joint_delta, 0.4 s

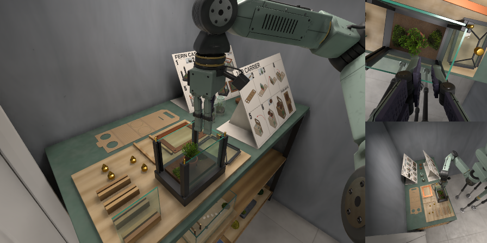R joints 67 111 -64 122 122 -99 44, 573 8 195, 0 1 -100, 32 -95 -1, 15. Torso joints 603. Base. Camera 312 295 444, 66 -53 -53, -63 -77 -1

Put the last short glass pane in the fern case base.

R366494504500497492359513 T502 B500500500
